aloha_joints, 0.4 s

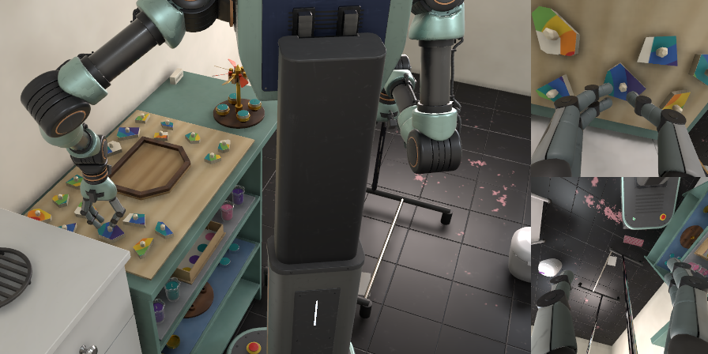R joints -29 2 127 2 -99 -89, 258 -242 969, 0 0 -100, 0 100 0, 126, tips 0 -75 146, 12 74 147, -12 74 147. L joints -51 55 95 50 -41 80, 142 503 858, 1 0 -100, -27 -96 0, 19, tips 0 18 145, 12 -17 147, -12 -17 147. Torso joints 931. Base. Camera -1055 220 1955, 77 -9 -63, -10 -99 1
[-0.892, 0.952, 1.653, 0.873, -0.723, 1.399, 0.15, 0.000, 0.018, 0.145, 0.012, -0.017, 0.147, -0.012, -0.017, 0.147, -0.503, 0.034, 2.224, 0.030, -1.721, -1.550, 1.00, 0.000, -0.075, 0.146, 0.012, 0.074, 0.147, -0.012, 0.074, 0.147, 0.931, 0.000, 0.000, 0.000]

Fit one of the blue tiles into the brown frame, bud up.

[-0.887, 0.950, 1.653, 0.871, -0.729, 1.398, 0.15, 0.000, 0.019, 0.145, 0.012, -0.017, 0.147, -0.012, -0.017, 0.147, -0.503, 0.033, 2.224, 0.030, -1.721, -1.550, 1.00, 0.000, -0.075, 0.146, 0.012, 0.074, 0.147, -0.012, 0.074, 0.147, 0.931, 0.000, 0.000, 0.000]
